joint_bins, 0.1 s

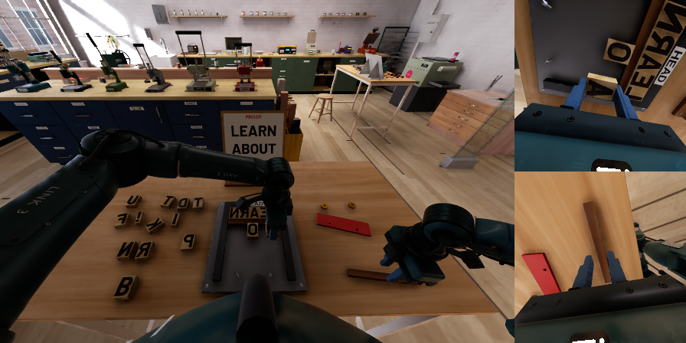R joints 57 87 -82 132 -108 73 -36, 289 -342 53, 0 0 -100, -99 12 0, 27. L joints 88 6 -104 92 -92 76 -3, 399 -45 77, 0 1 -100, 100 2 0, 48. Torso joints 477. Base. Head 0 40. Camera 114 0 534, 77 0 -64, 0 -100 0

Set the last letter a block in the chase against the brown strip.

128 128 128 128 128 128 128 62 126 125 127 124 127 127 127 98 128 128 128 128 128 128
